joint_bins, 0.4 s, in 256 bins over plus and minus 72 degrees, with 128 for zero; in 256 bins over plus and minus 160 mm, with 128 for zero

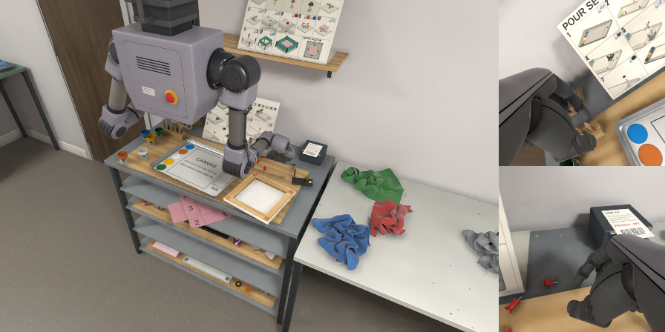R joints -5 -2 89 3 -43 40, 475 -219 72, 18 47 -86, 85 -51 -10, 10, tips 15 29 124, 22 64 125, 5 44 74, -11 40 66, -27 38 59. L joints -14 22 131 15 -83 15, 381 330 252, -8 0 -100, -100 0 8, 10, tips 15 -29 124, 22 -64 125, 5 -44 75, -11 -40 66, -27 -37 60. Torso joints 737. Base. Camera -771 -650 1019, 71 34 -61, 45 -89 2

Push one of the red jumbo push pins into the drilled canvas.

128 128 128 128 128 128 27 128 128 128 128 128 128 128 128 128 128 128 128 128 128 128 128 128 128 128 128 128 25 128 128 128 128 128 128 128 128 128 128 128 128 128 128 128 128 170 135 128
